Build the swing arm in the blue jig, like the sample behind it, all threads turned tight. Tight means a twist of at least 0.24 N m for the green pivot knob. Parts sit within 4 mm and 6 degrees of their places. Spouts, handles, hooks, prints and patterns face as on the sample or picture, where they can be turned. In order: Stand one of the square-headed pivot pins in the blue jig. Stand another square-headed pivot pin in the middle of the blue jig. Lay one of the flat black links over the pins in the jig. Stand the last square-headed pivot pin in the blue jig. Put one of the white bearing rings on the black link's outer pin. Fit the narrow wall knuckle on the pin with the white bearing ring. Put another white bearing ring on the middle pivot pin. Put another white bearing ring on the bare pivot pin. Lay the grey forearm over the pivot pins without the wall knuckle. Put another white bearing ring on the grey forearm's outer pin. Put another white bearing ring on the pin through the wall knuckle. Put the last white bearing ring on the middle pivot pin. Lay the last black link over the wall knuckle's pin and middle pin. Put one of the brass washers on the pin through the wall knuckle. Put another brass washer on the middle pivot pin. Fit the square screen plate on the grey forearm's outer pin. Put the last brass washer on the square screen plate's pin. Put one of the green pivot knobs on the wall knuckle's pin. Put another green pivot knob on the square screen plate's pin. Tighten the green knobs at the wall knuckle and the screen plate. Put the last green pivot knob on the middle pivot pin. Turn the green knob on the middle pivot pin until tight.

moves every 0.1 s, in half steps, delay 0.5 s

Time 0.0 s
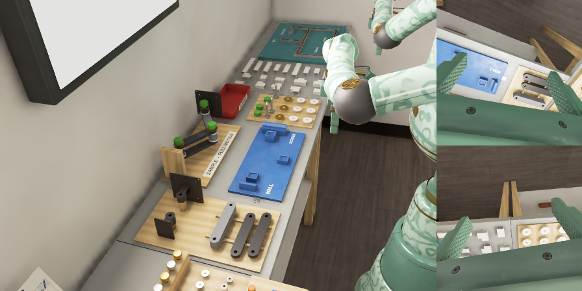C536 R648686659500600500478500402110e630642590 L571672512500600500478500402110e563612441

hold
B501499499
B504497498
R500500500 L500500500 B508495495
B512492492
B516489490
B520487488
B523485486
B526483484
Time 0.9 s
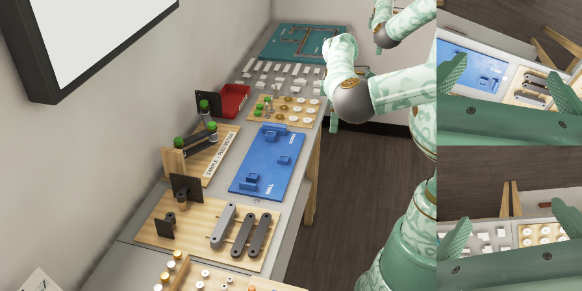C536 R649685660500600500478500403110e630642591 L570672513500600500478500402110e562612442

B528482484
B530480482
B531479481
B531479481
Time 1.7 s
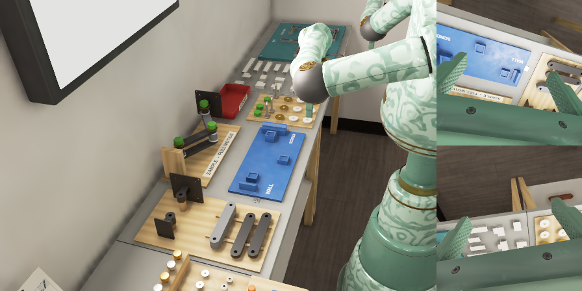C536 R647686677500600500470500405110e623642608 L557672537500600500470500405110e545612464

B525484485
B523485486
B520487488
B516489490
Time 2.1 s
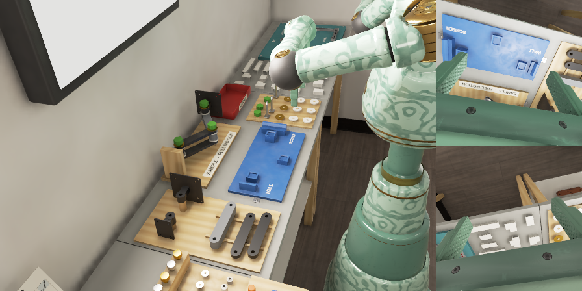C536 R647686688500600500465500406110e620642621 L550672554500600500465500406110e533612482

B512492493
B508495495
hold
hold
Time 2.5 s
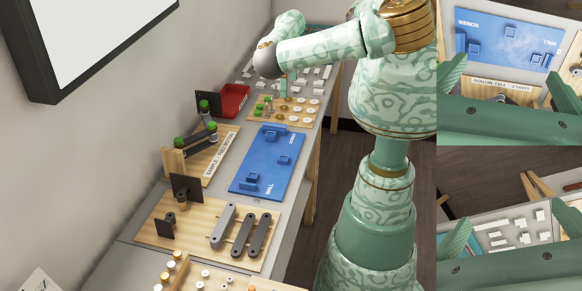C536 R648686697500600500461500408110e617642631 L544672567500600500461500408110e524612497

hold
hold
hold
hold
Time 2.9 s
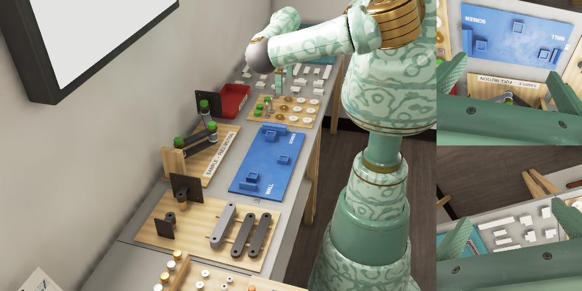C536 R648686702500600500459500409110e616642637 L542672573500600500459500409110e520612504

hold
hold
hold
R499498501501496499500
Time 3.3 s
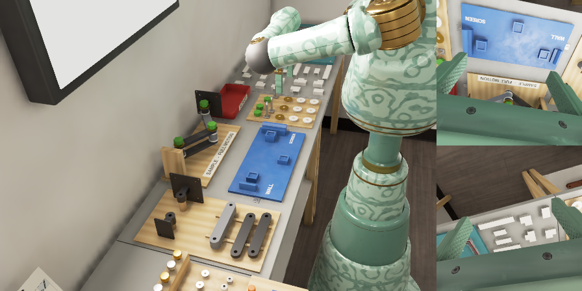C536 R648686701500600500459500409110e616642637 L542672573500600500459500409110e520612504

R496498504502488496500
R490496507502478493500
R486496511503468489500
R478494515503460486500
R471492519505450482500
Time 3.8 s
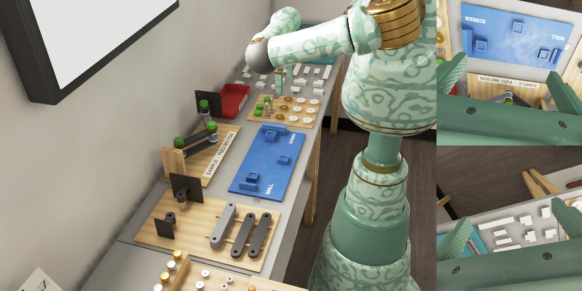C536 R648686701500600500459500409110e616642637 L542672573500600500459500409110e520612504

R461490523505438479500
R451488527504428475500
R441486528504420472500
R427484530505410468500e484512474
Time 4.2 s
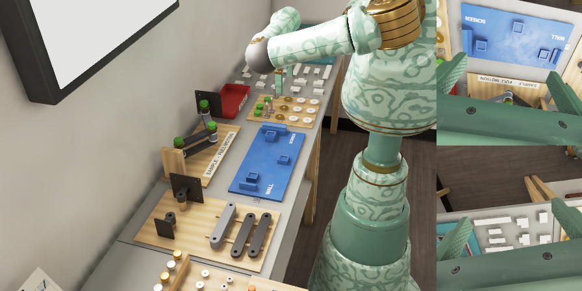C536 R646685703506600502476504403110e615642636 L542672573500600500459500409110e520612504

R411482531504402463500e484514471
R394480528504396461500e481512468
R373478523504388455500e476512465
R352474515506382451500e474512461
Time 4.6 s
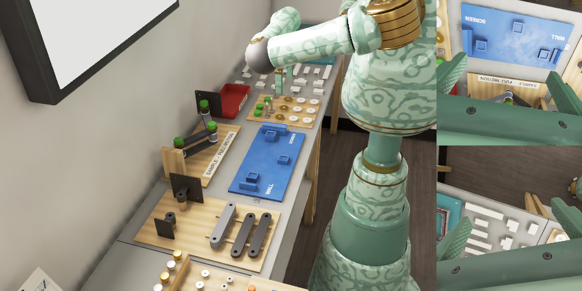C536 R637683708520597510523506403110e612643633 L542672573500600500459500409110e520612505

R331474505507378446500
R313470492513374444500
R308462483523376443500e491516459
R308454477535382447500e509520469
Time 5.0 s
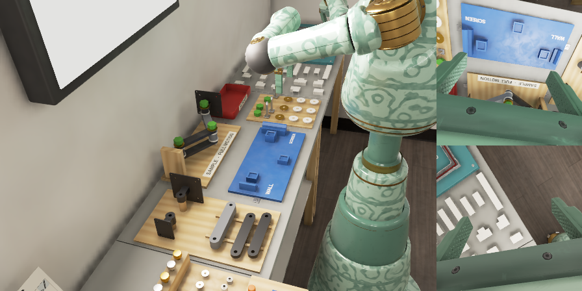C536 R617679715531590531582492443110e608645628 L542672573500600500459500409110e520612505

R316452468545384446500e528524477
R354456465563390433500e551534482
R405460463580400416500e578540487
R434470447589406408500e598540490
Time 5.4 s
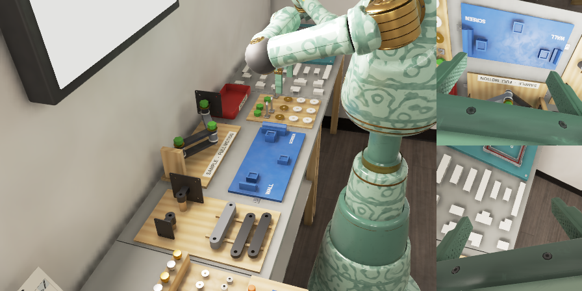C536 R582674715522576562587456522110e602647620 L542672573500600500459500409110e520612505

R433488412593406407500e606532490
R423520363595400405500e612526491
R425558315595396408500e612518491
R444594272592390414500e612510491
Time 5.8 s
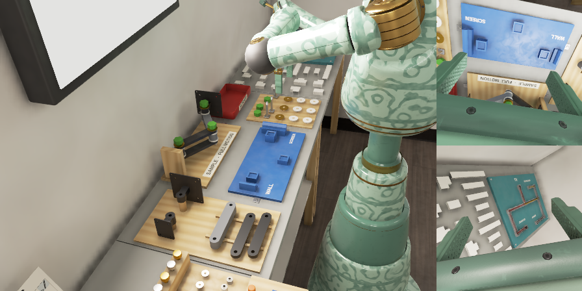C536 R548665709488544589523414546110e606652615 L542672573500600500459500409110e520612505

R475622235586384422500e611500492
R495618232575386440500e583494501
R482580277561394462500
R455538339547404475500
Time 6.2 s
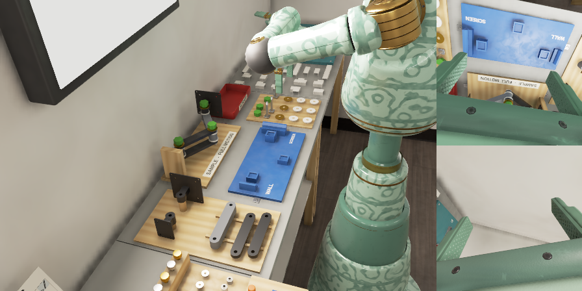C536 R533665688442508581451417474110e627658612 L542672573500600500459500409110e520612504

R442516387539414480500e439482560
R456522418537422476500e429476564
R478530441539428471500e428476552
R497536467542436469500e432472548
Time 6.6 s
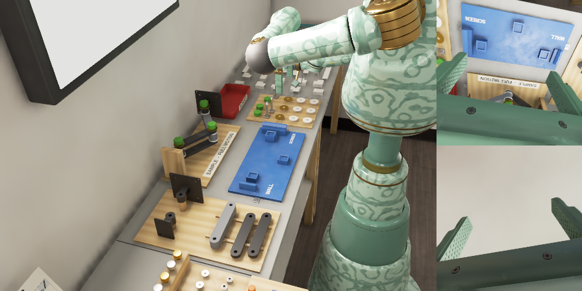C536 R527688636404517522475477406110e647659610 L542672573500600500459500409110e520612504

R509542492542442466500e436470546
R519542518544450462500e441468542
R527538538542458460500e445466538
R531532556544464462500e451464535
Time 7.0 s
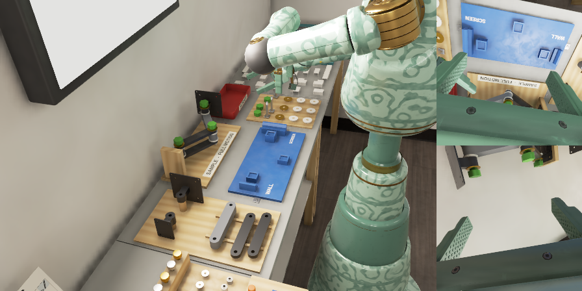C536 R517693613410533471532505405110e637657618 L542672573500600500459500409110e520612505

R533524567542470463500e455464531
R536516579542474463500e458464528
R536506582541480464500e463466524
R534498583538484467500e468468522
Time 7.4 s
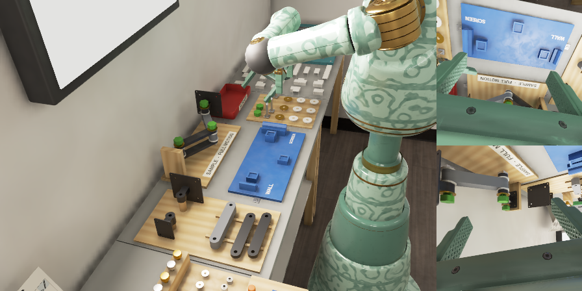C536 R519702612438564455569517429110e624651627 L542672573500600500459500409110e520612505

R532490580533486471500e473472518
R529486577530490474500
R526484569528492477500
R522482559523494481500
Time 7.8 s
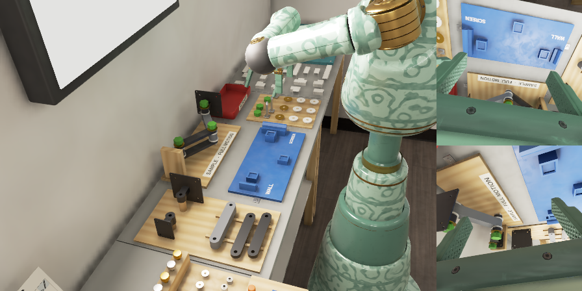C536 R527706626467589467586514451110e615644633 L542672573500600500459500409110e520612505

R517482547519496485500
R513486537514498489500
R509490524509498492500
R505494511504500496500
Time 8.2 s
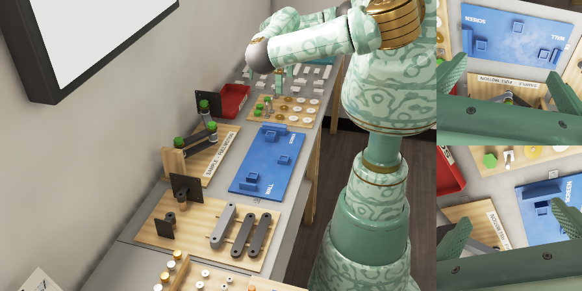C536 R533705643488598487592506461110e610638637 L542672573500600500459500409110e520612505

hold
hold
hold
hold
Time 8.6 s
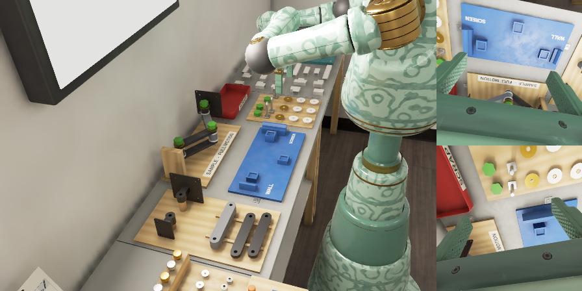C536 R536701652499600499593501464110e607634640 L542672573500600500459500409110e520612505

hold
R501498499
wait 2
L498502489500504500500
L494506476500510500500
L487512454500518500500
L481516436500526500500
L477520420500532500500
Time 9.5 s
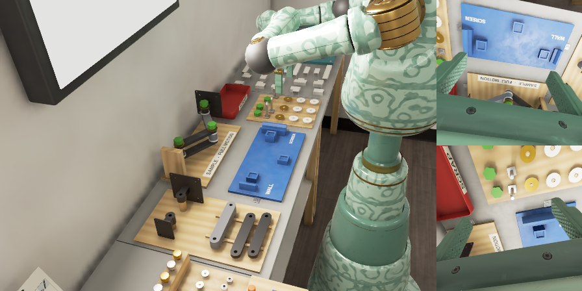C536 R537701653500600500593500464110e607634640 L542672573500600500459500409110e520612504

L474524412500536500500
L474526409500538500500
L473526410500538500500e503518404
L473524410500536500500e508514404
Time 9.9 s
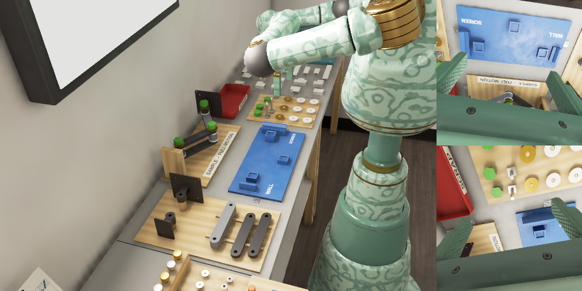C536 R537701653500600500593500464110e607634640 L541673568500600500453500412110e519613500

L472524409497536500500e513508406
L473524407497538500500
L473524407500538500500
L473524410500536500500
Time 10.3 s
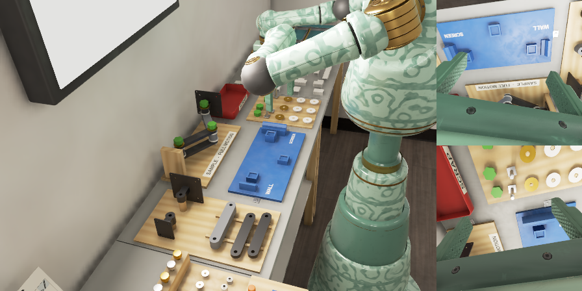C536 R537701653500600500593500464110e607634640 L536678551500600501432500426110e516616481

L473526410500536500500
L473526410500538500500
L473524410500538500500
L473524410499538501500
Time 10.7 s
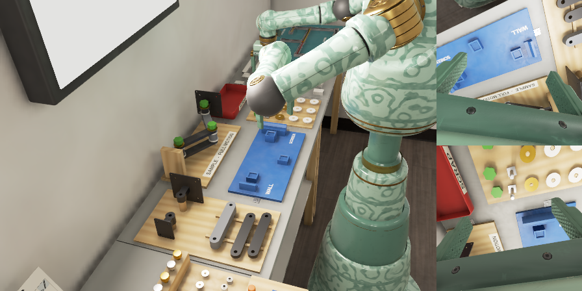C536 R537701653500600500593500464110e607634640 L530683532500600500415500447110e519618461

L473524410499538501500
L473524410500538500500
L473524410500538500500
L474524409500538500500
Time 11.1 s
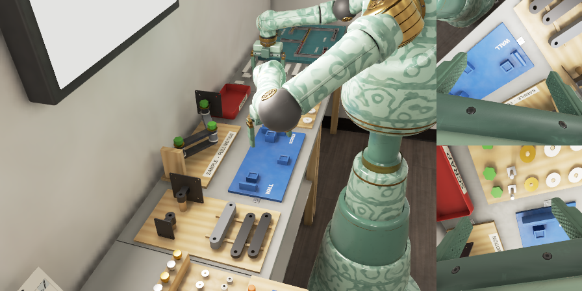C536 R537701653500600500593500464110e607634640 L524688513500600500404500471110e525616443

L473524410500538500500
L474522417500534500500
L478520427500530500500
L485514446501522501500
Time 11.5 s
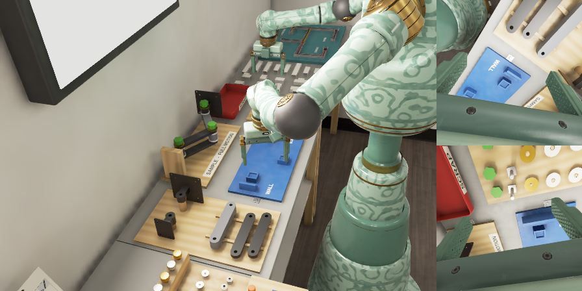C536 R537701653500600500593500464110e607634640 L518693494500600500400500498110e532611429

L490508466500514503500
L496502484499508501500
L499500496
hold
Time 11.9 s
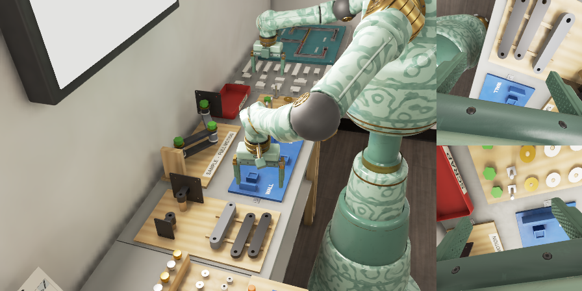C536 R537701653500600500593500464110e607634640 L513699476501600500403501524110e538606420

hold
hold
hold
R500498500e500508500 Le500500497
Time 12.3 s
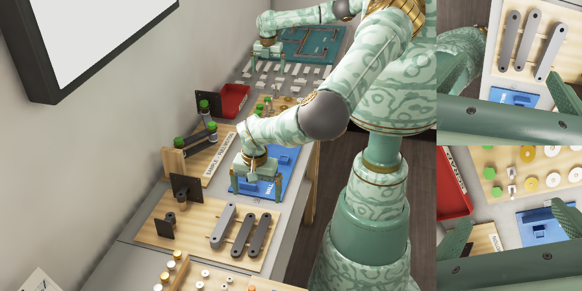C536 R537701653500600500593500464110e607634640 L510701468500600500407500536110e541604417

Re501512501 L500498500
Re501512504 Le503504494
Re503512506 Le503506494
Re501514507 Le503508494
R501498499e503518509 Le504510493
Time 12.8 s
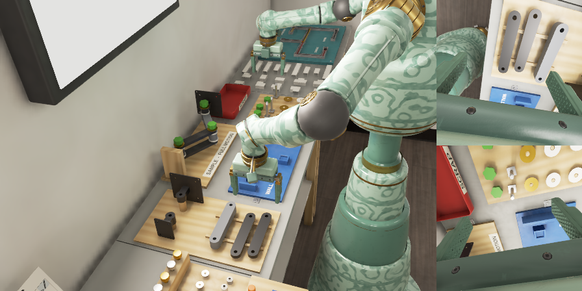C536 R537701653500600500593500464110e607634640 L510701468500600500407500536110e540604417

Re502520511 Le506512492
Re502522511 Le506516492
Re502524511 Le507516490
R501498501e501524513 Le507518490
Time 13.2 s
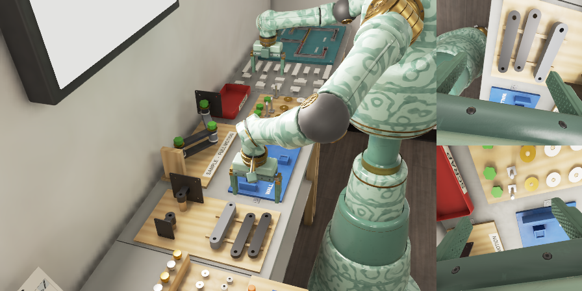C536 R537701653500600500593500464110e607636641 L510701468500600500407500536110e541605417

Re501526513 L500498500e507520490
Re500526514 Le507520490
Re500528514 Le507522490
Re498528516 L501498499e509522489
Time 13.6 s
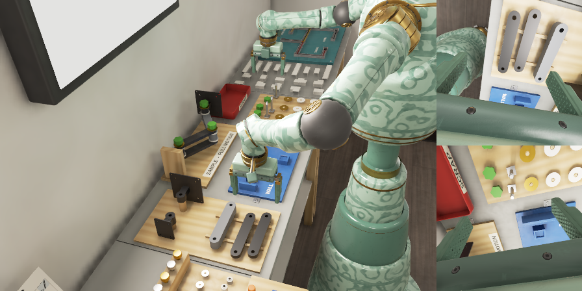C536 R537701652500600500593500464110e608640643 L510701468500600500407500536110e542607415

Re498528516 Le510524490
Re498526516 Le509526492
Re498524516 Le507526493
Re497524514 Le507524493
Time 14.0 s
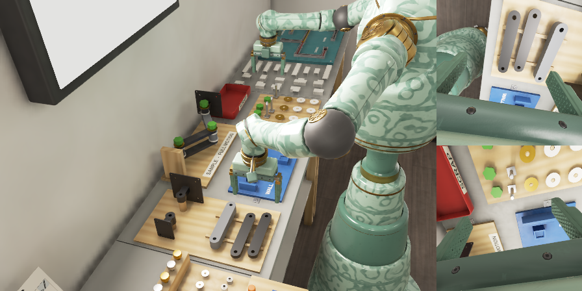C536 R537701653500600500593500464110e609646645 L510701468500600500407500536110e543612413

R503498500e495522515 Le507526493
Re495522515 Le507526493
Re495522515 Le509528495
Re494520517 Le509528495
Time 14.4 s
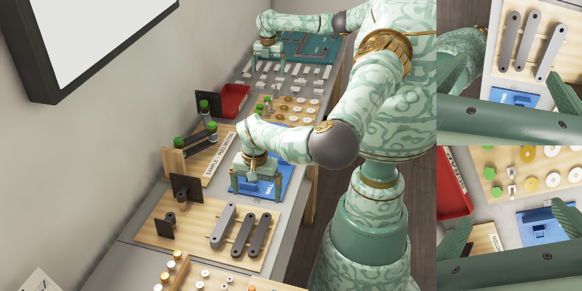C536 R537700653499600500593501464110e608651649 L510700468500600500407500536110e545616411

Re494520517 Le507530496
Re494518517 Le507528496
Re494518517 L500500500e507528496
R500500500e494518517 Le507530496
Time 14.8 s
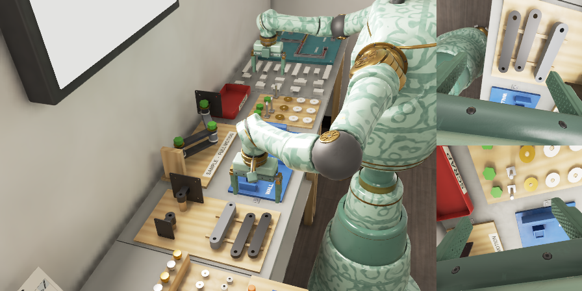C536 R537700653499600500593500464110e608656652 L510700468500600500407500536110e547622410

R501502501e494518517 Le506532497
Re492516515 L500500500e506532497
Re492514515 Le506532497
R501500499e492512515 Le504530499
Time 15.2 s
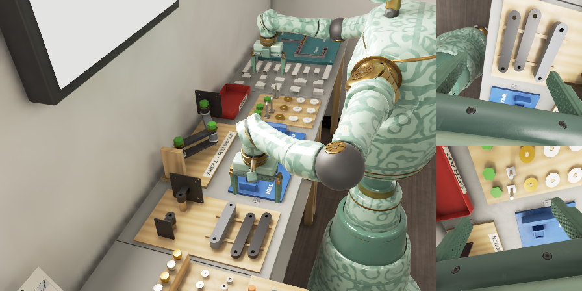C536 R537700653499600500593501464110e607660655 L510700468500600500407500536110e548628409

Re492512515 Le504528499
Re494510511 Le503524500
Re494508508 Le503520500
R503500500e496506507 Le500516500
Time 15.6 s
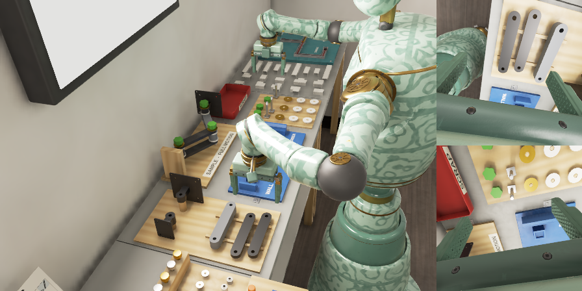C536 R537701653499600500593501464110e606664659 L510700468500600500407500536110e550634408

R503502500501500499500e497506506 L501504499e500514500
Re496504504 L500502500e500512500
R500502500 Le501510499
hold
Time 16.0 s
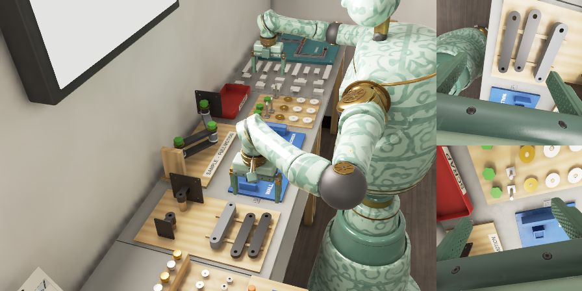C536 R536700653499600500593501464110e605667662 L510700468500600500407500536110e551640408

hold
hold
R499514496499500499460 L501512501500500500460
R497532491499502499460 L501528501500500500460
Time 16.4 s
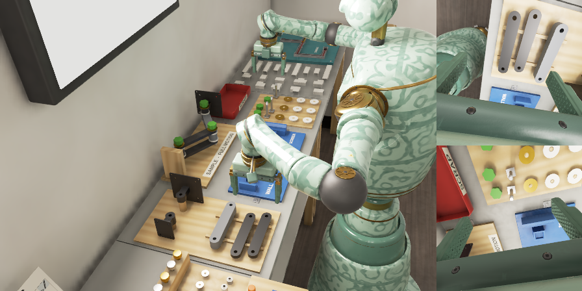C536 R537701653500600500593500464110e604668663 L510701468500600500407500536110e551643408

R495560486500502500460 L500552503500500500460
R491580481500504500470 L500570506500500500470
R489594477 L501588507
R489590477500504500500 L501596507
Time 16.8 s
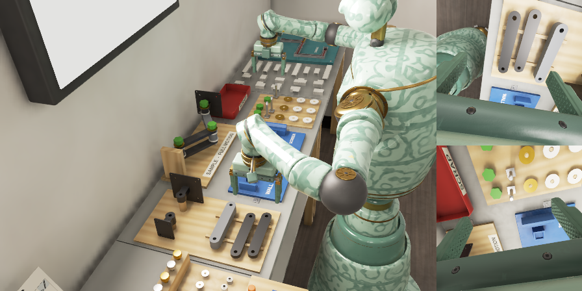C536 R537701653500600500593500464109e604668663 L510701468500600500407500536108e551643408

R492570483500504500500e499552476 L503594506
R496544490 L501582504
R499520496 L501560504
L501538501
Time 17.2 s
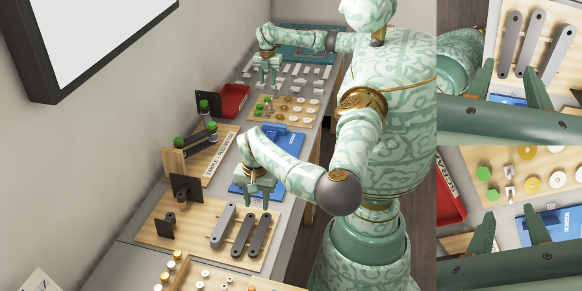C536 R535714650501600500593499462040e604675661 L510713468500600500407500536040e549645408

L503516500
R503500500
hold
hold
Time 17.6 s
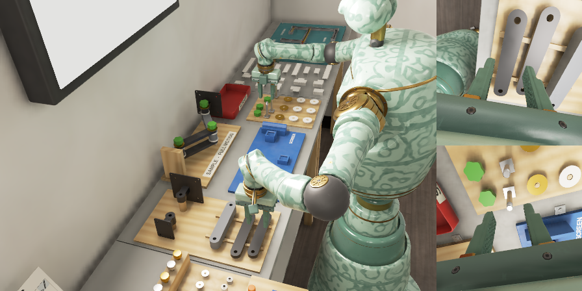C536 R534727647501600500592499461040e603685656 L510731470500600500407500536040e544650411

hold
hold
hold
hold
R501500501 L500500500
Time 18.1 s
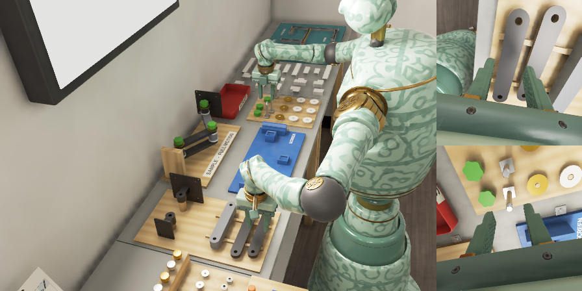C536 R534728647501600500592499461040e603686656 L511735470500600500407500536040e542651411

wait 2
R500498500
R500504500
R500518500
R503534500
R503548500
R501550499
R499542499499500501500
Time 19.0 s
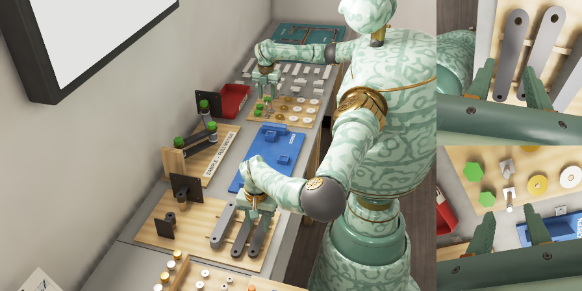C536 R534728647501600500592499461040e604686656 L511735470500600500407500536040e542651411

R500526500
hold
hold
hold
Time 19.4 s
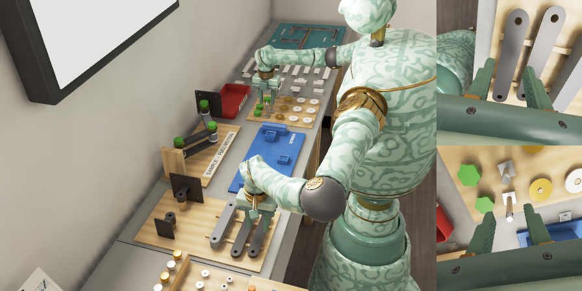C536 R534735647501600500592499461040e604689654 L511735470500600500407500536040e542651411

R500498500500500500460
hold
hold
hold
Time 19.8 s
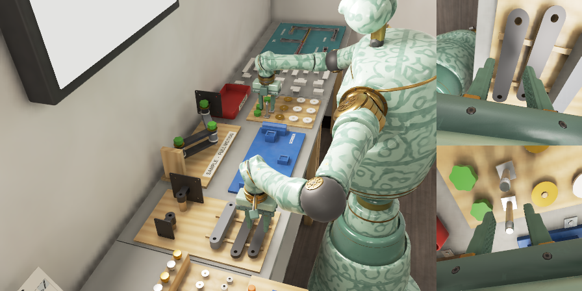C536 R534740647501600499592499461040e605692653 L511735470500600500407500536040e542651411

hold
hold
hold
hold
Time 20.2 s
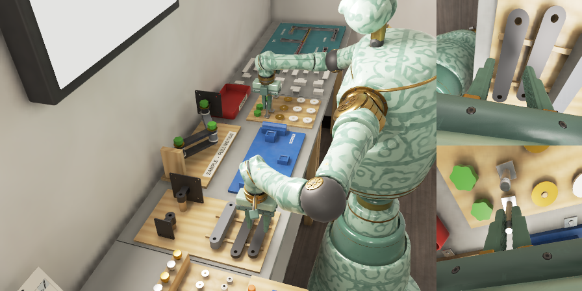C536 R534740647501600499592499461009e605692653 L511735470500600500407500536040e542651411

R500488500
R500474500
R501462499
R500458494
R495456477
R490458454
R484462427500498500500e465490492
R481470407
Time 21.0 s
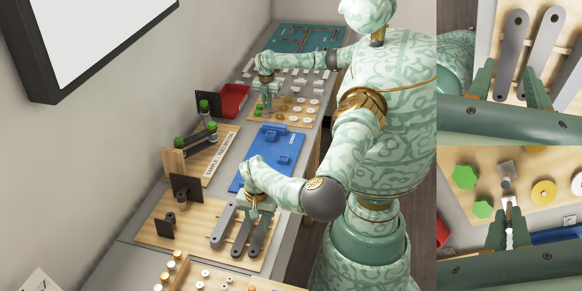C536 R534738647501600499592499461009e605691653 L511735470500600500407500536040e542651411

R479478396499498499500
R478482395499498499500
R478486395
R478490392499496501500e440500457
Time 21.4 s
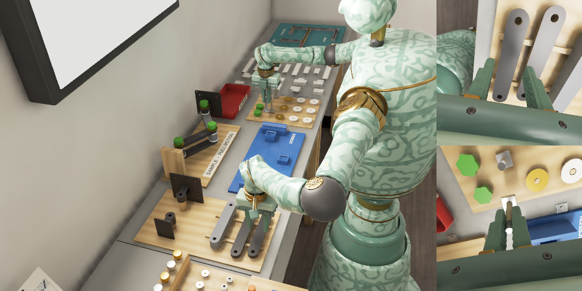C536 R533729642501600499592499461009e602687655 L511735470500600500407500536040e542651411

R478492395e442504450
R476494393500498500500e441500446
R476496393500498500500e439496442
R478496392e441496437
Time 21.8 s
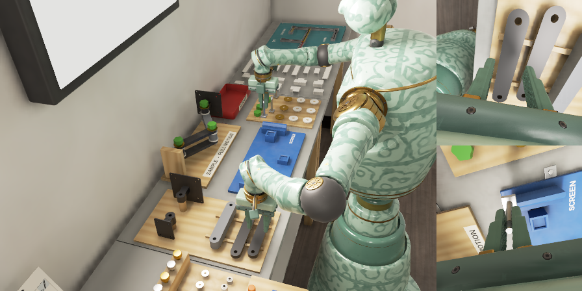C536 R528724622501600499592499462009e592685651 L511735470500600500407500536040e542652411

R479498393499498501500e445498433
R478500395e450498426
R478502395500498500500e454498419
R479502393e457498414
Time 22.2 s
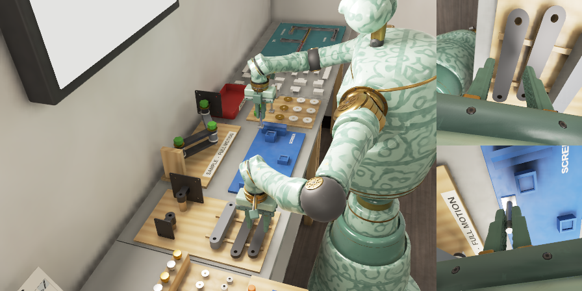C536 R523723600501600499593499463009e579684641 L511735470500600500407500536040e542651412

R478504392500496503500e463500411
R478506395e470500407
R477508403e477500409
R481510416e485500418
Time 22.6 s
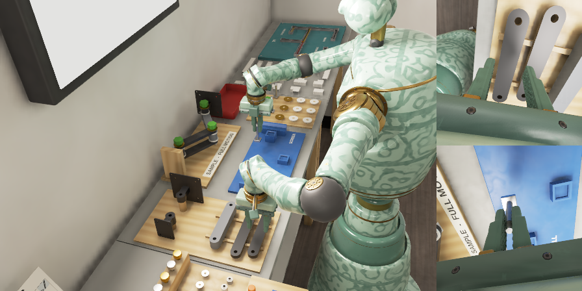C536 R518723578501600499594499465009e568683627 L511735470500600500407500536040e542651411

R488512440499498501500
R494512464
R498508486
hold
